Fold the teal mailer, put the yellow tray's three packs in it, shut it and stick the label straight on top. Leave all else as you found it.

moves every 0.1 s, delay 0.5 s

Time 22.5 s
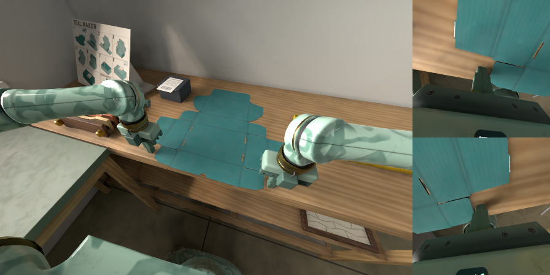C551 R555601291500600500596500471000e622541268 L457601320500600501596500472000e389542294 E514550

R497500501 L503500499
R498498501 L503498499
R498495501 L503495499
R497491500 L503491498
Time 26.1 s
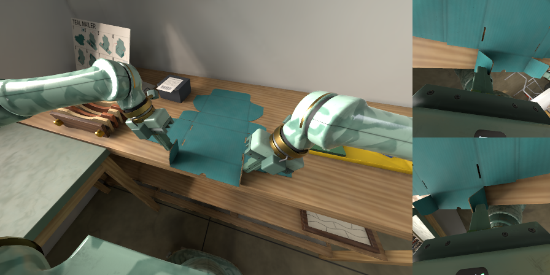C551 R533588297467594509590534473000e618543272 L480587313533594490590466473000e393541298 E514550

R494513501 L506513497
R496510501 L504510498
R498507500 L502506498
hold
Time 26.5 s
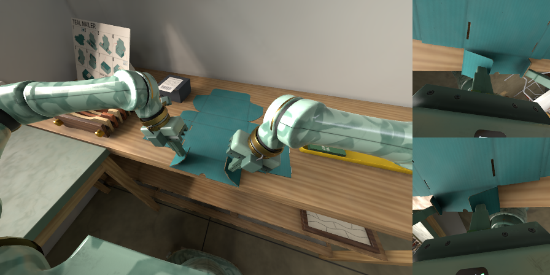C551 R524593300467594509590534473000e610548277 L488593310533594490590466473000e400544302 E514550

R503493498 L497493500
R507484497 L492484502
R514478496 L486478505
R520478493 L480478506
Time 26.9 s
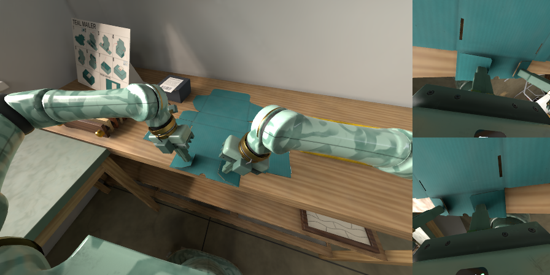C551 R521598301467594509590534473000e609552278 L491598309533594490590466473000e401547303 E514550

R524482492 L476483507
R527488491499500497500 L474489508500500502500
R529495491495500486500 L472494509504500513500
R530499495492500476500 L472498512507500524500
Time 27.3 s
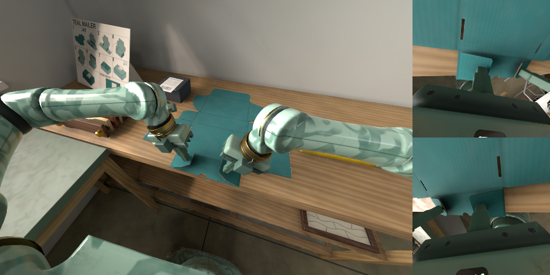C551 R523594300467594509590534474000e612547276 L489594310533594490590465473000e398544302 E514550

R532501509493500476500e485472514 L478501525508500524500
R532502523495500483500 L487503538506500518500
R530505534497500491500 L496505546503500510500
R527506540 L501505548
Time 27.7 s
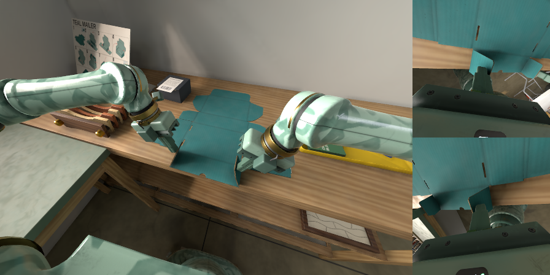C551 R534588297470595509591531473000e618540272 L478587313531595491591468473000e393539297 E514550

R525506542 L503506549
R525506543 L504506550
R525506542 L504507549
R526506543 L504507550
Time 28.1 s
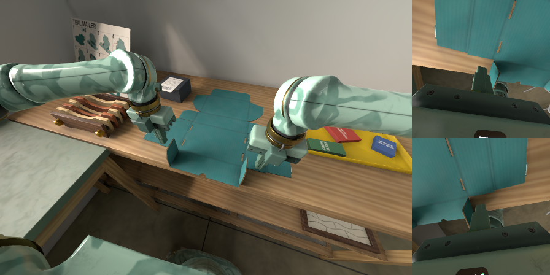C551 R547588303498600500596502472000e614532275 L470588325502600499596498471000e401535304 E514550

R525506542e489513508 L504506549
R523508540 L503508547
R518514531 L502513536
R512519520 L502519523
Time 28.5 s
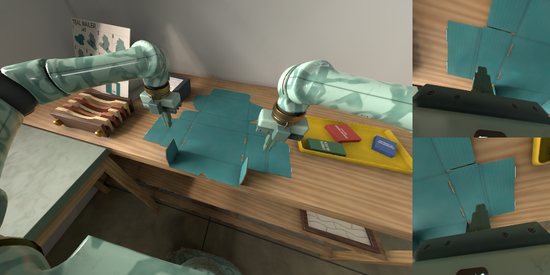C551 R558591320500600499596500471000e613536276 L471590346500600499596500472000e410538310 E514550

R505520509 L502521511
R501517503 L501518503
R499510500 L501510500
hold
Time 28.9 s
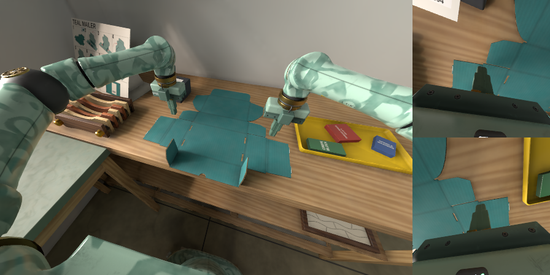C551 R569594338500600498596500471000e608541279 L472594366500600499596500472000e422541315 E514550

hold
R495503501 L503503498
R491502502 L506501498
R489502502 L508501497
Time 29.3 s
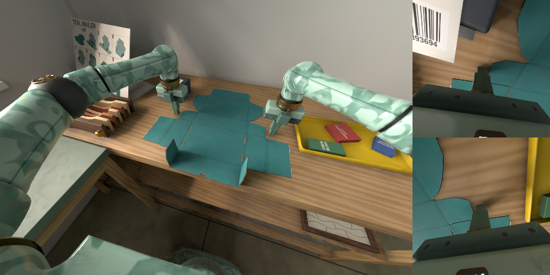C551 R571601342500600499596500471000e607545280 L472601370500600500596500472000e425545316 E514550

R491502502 L507501498
hold
R496501501 L502500499
R497499500 L501498499
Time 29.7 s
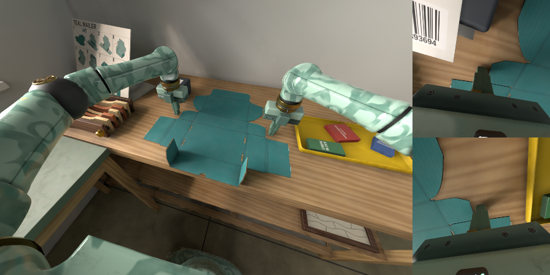C551 R570601342501600500596499471000e606545281 L472601370500600500596501472000e425544316 E514550

R497496500 L501495499
R497492500 L502491499
R496488500 L503488498
R495487500 L504487498
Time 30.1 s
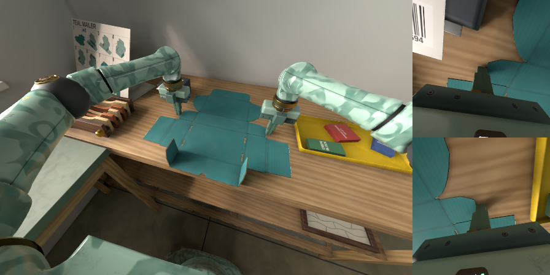C551 R568601342501600499596499471000e605545282 L474601370500600500596500472000e426544316 E514550

R494487501 L505487498
R494486501 L506487498
R493487501 L506488498
L505492498
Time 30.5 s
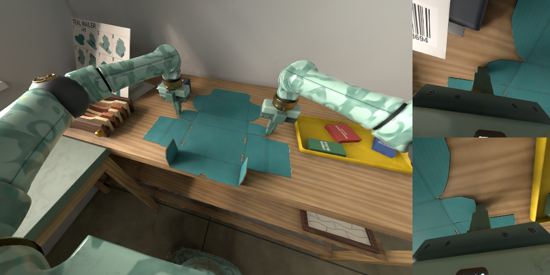C551 R568599342501600499596499471000e605543281 L474599369499600500596500472000e426543316 E514550

R497497500
hold
hold
R503509498 L496510501
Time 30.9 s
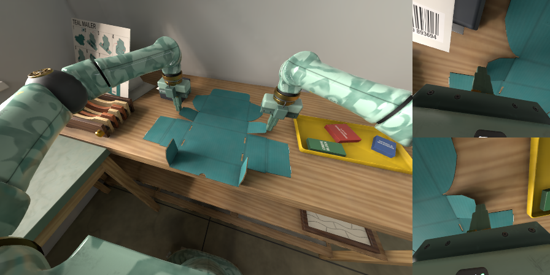C551 R566594343501600499596499471000e604540282 L476593369499600500596500472000e426540316 E514550

R508518497 L491519502
R508521497 L491521502
R506516497 L494516502
R500508499 L500509499
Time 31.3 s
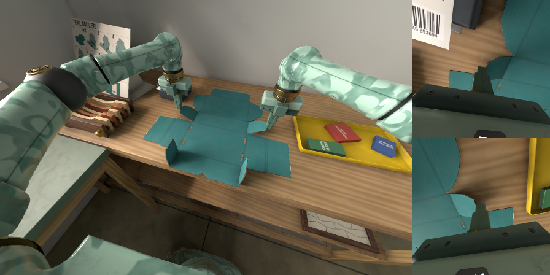C551 R566593343501600499596499471000e603540282 L476592369499600500596500472000e427540316 E514550

R495502501501501501500 L506502497500500499500
R493495502502501506500 L507495497499500494500
R494490501504500511500 L505491498497500489500
R493487501505500515500 L506488498495500485500
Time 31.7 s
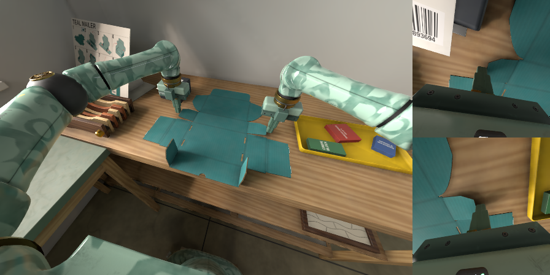C551 R569600342500600499596499472000e606544281 L473599370500600499596500472000e425544315 E514550

R492486501505500517500 L508486497494500483500
R490485503505500518500 L510485496495500482500
R487485504505500517500 L512484495495500483500
R484485504504500511500 L515484494497500489500
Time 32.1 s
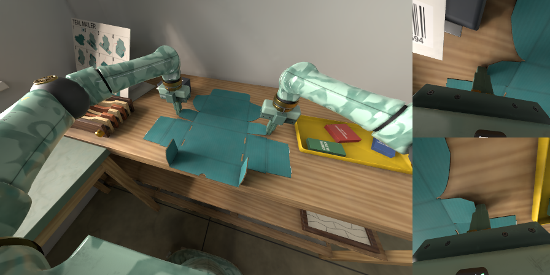C551 R567600342495600501595505471000e608545279 L475599369505600499596494472000e424545315 E514550

R481486505 L519486494499500497500
R477488506500500500500 L523487493
R476491507499500498500 L524490492
R477494507499500498500 L522494492501500502500
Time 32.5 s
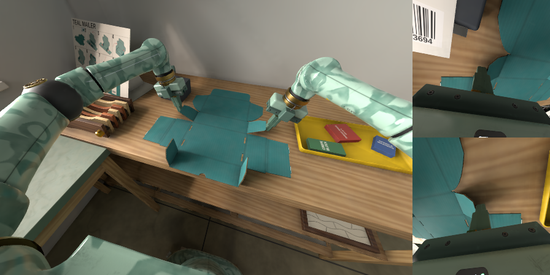C551 R564594343471595508591531472000e613548275 L478594368530595491591469473000e420546314 E514550

R478497506500500498500 L521498493
R478502506 L523502492500500501500
R477507506 L523506492
R478511506500500500500 L521511493
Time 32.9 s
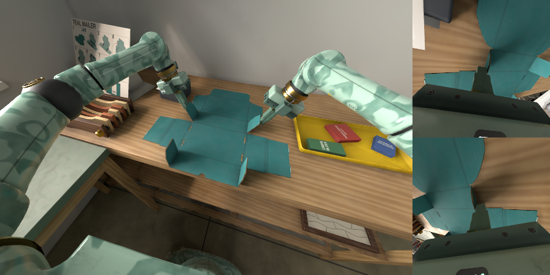C551 R555589346465593510589536473000e608546279 L487588366535593489589463474000e423544315 E514550

R481513505 L518514493
R486515504 L514515495
R490516503 L510515496
R493513502 L507513497
